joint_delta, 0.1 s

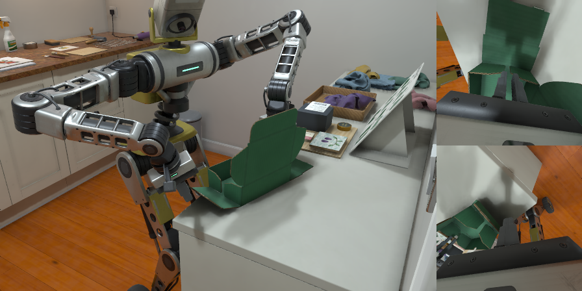R joints 82 81 -92 117 -76 65 -122, 366 -272 54, 5 42 -91, -45 -80 -40, 0. L joints 117 16 -128 103 -68 57 -26, 417 63 65, 3 0 -100, 99 -13 3, 12. Torso joints 385. Base. Camera 976 -843 597, -60 68 -43, 75 66 1

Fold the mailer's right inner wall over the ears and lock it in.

R515463510555421490557515 L487503497511463484526502 B500500500
